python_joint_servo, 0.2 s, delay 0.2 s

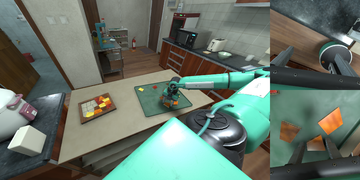R joints 63 102 -90 118 -99 64 91, 336 -561 845, 0 0 -100, -96 -29 0, 56. L joints 102 78 -92 109 95 -98 31, 498 464 1057, 0 0 -100, 0 -100 0, 110. Torso joints 631. Base. Head -37 42. Camera 119 -51 1429, 59 -45 -67, -61 -79 0
right.servo_j([1.092, 1.779, -1.570, 2.064, -1.719, 1.115, 1.596])
right.gripper.move(0.056)
left.servo_j([1.776, 1.357, -1.606, 1.896, 1.666, -1.712, 0.546])
left.gripper.move(0.110)
torso.move(0.631)
base.move(0.000, 0.000, 0.000)
head.move(-0.654, 0.736)

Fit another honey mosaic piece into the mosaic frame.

right.servo_j([1.093, 1.778, -1.569, 2.064, -1.718, 1.118, 1.595])
right.gripper.move(0.008)
